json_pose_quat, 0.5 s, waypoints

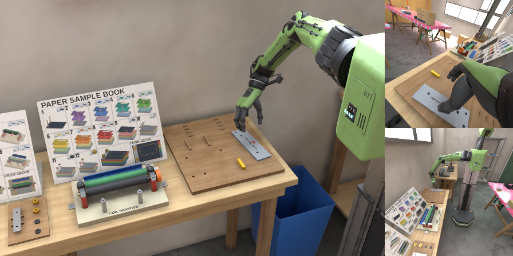R 100 -562 116, -5 31 -95, 96 28 4, 71, tips 15 4 124, 23 90 126, 7 90 125, -10 40 66. Base. Camera 704 635 1052, -24 -78 -58, -95 30 -1
{"arm": {"position": [0.100, -0.562, 0.116], "rotation": [0.114, -0.588, -0.793, -0.109], "gripper": 0.071, "thumb": [0.015, 0.004, 0.124], "index": [0.023, 0.090, 0.126], "middle": [0.007, 0.090, 0.125], "ring": [-0.010, 0.040, 0.066]}, "base": [0.000, 0.000, 0.000]}

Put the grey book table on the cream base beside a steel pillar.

{"arm": {"position": [0.094, -0.564, 0.029], "rotation": [0.002, -0.657, -0.754, -0.001], "middle": [0.006, 0.090, 0.125], "ring": [-0.010, 0.041, 0.066]}}
